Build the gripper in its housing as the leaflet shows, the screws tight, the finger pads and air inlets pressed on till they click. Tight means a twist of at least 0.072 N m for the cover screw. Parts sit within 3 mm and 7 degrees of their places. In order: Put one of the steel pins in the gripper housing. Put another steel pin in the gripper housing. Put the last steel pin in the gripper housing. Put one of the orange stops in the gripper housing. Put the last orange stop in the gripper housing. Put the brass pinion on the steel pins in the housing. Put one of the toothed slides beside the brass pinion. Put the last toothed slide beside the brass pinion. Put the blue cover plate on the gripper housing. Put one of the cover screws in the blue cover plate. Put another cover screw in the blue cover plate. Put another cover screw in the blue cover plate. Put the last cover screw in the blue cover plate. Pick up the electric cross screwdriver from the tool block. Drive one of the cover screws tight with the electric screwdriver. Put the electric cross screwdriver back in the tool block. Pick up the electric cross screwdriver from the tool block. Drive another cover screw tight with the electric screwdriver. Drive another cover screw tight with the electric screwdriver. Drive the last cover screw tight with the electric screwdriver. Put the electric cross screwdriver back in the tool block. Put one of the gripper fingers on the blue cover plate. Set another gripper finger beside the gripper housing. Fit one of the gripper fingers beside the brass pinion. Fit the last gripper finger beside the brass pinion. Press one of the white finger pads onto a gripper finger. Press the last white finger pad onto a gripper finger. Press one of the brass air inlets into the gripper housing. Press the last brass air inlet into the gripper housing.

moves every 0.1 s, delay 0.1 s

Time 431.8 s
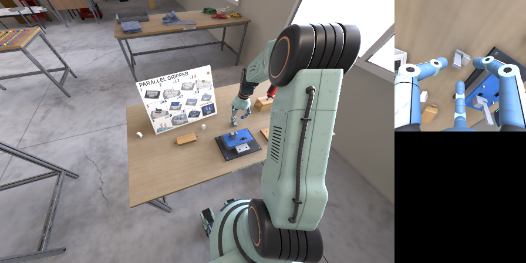C554 R559646382500600500532499405050t500467646i528516646m471516646e550531313

R500501500
R501506498
R502513496500499501500
R502522497
R501529499
R499526500
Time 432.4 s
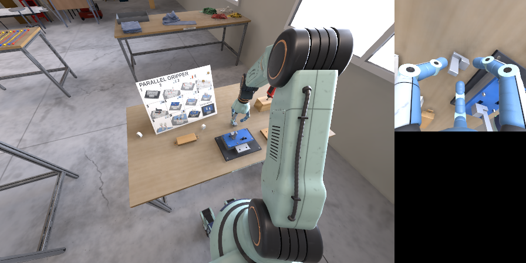C554 R559655380500600499533499406050t500467646i528516646m471516646e550535317

R499517500
R500508499
hold
hold
hold
Ri489494502m511494502
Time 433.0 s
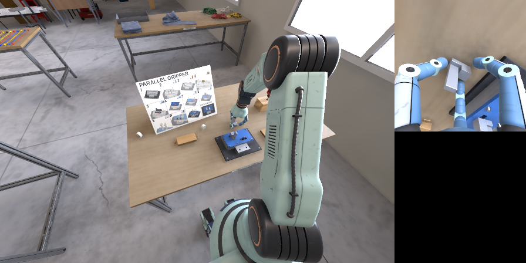C554 R559660380500600500533500406050t500467646i528516646m471516646e551537319

hold
Ri489493502m511494502
Ri486492498m514492498
hold
Ri490494497m511494497
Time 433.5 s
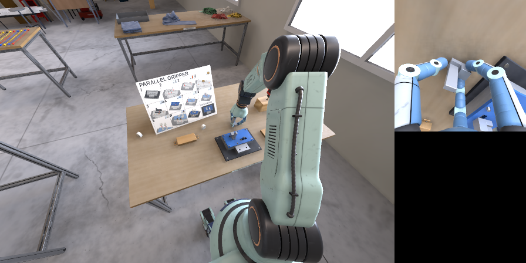C554 R559660380500600500533500406029t500467646i516507649m484508649e551537319

Ri484494495m517493495
Ri482494494m520494494
hold
Ri482497493m518497493
R500501501
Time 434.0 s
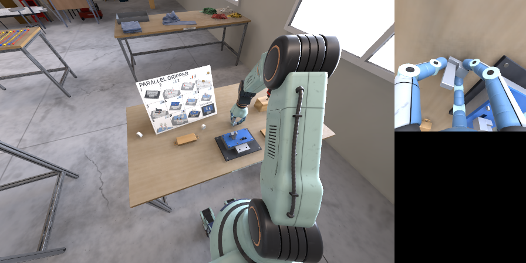C554 R559660380500600500533500406027t500466646i516504650m485505650e551537319

hold
R500500500
R500495500
R500488499
R501476493
R502467485
R504463473500501500500
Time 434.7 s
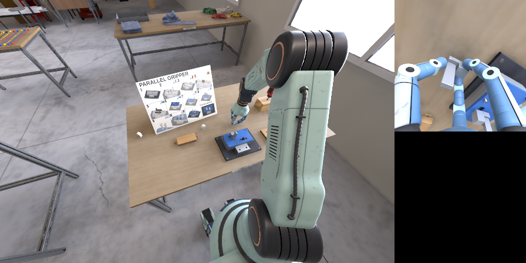C554 R559652378500600500533500406027t500466647i516504650m485505650e550530312

R505464463
R506468457
R507474455
R506481456499501499500
R505488462
